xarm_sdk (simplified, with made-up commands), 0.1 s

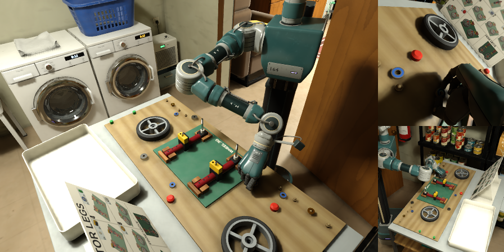R 520 43 8, 0 0 -100, 99 -17 0, 7, tips 18 30 107, 18 61 108, 6 44 68, -10 40 61, -21 40 55. Base. Camera 1060 118 703, -67 -39 -64, -47 88 -5
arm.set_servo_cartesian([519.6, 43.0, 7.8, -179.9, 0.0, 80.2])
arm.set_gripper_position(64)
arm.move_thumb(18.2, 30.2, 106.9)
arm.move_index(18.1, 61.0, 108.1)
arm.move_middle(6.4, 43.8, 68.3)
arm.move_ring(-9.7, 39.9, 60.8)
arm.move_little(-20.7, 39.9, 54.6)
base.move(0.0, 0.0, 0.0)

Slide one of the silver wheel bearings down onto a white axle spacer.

arm.set_servo_cartesian([518.9, 41.7, 36.2, -179.9, 0.0, 80.2])
arm.set_gripper_position(0)
arm.move_thumb(18.2, 40.9, 101.3)
arm.move_index(20.5, 48.1, 101.3)
arm.move_middle(6.4, 43.8, 66.1)
arm.move_ring(-9.7, 39.9, 58.4)
arm.move_little(-20.8, 39.4, 54.0)
